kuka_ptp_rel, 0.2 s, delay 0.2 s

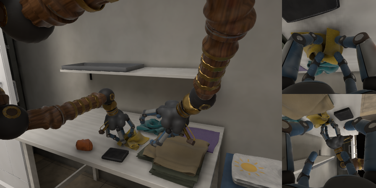R joints 92 102 -136 115 -13 32 18, 455 -429 199, 31 70 -64, -46 70 54, 110, tips 0 -65 179, 64 0 179, 0 65 179, -65 0 179. L joints 79 -49 -86 96 -47 -70 -50, 576 -171 47, 37 -5 -93, -55 79 -26, 47, tips 0 33 179, 34 0 179, 0 -34 179, -34 0 179. Torso joints 435. Base. Camera -229 -728 545, 85 46 -25, 47 -88 -3

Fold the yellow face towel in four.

L: PTP_REL {A1 0.11, A2 0.33, A3 0.21, A4 -0.65, A5 0.25, A6 0.55, A7 0.24}
